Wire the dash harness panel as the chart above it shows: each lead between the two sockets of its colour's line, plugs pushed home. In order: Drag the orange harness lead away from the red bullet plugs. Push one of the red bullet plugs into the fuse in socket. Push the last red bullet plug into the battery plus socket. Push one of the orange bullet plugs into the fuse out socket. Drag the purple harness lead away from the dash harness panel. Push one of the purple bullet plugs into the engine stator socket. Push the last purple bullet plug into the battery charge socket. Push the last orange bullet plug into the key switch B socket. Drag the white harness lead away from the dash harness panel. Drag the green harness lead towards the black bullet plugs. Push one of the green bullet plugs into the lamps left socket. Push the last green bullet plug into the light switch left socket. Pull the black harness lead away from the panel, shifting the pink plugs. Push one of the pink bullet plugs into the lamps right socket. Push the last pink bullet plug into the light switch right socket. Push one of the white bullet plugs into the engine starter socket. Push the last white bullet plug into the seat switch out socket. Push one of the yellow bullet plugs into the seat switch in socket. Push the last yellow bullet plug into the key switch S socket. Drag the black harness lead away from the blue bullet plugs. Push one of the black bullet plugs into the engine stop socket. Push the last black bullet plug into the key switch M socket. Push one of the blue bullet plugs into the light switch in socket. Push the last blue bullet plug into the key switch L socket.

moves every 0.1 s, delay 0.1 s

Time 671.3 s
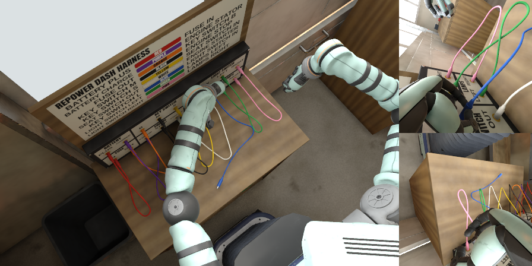C572 R569727367491576564446550433011t514523590i515556592m506536562e644704326 L506739359476592530423500437001t515471590i515453592m506462553e485697260

L498498500
hold
Lt500492497i502510494
Lt500490496i502511493
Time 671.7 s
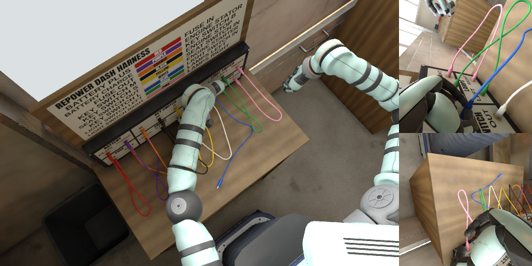C572 R569727367491576564446550433011t514523590i515556592m506536562e644704326 L505739360476592530422500437001t515471589i515453592m506462553e487697261

Lt500488495i502513491
Lt501486493i502513490
Lt501485492i501514489
Lt502484492i502515488
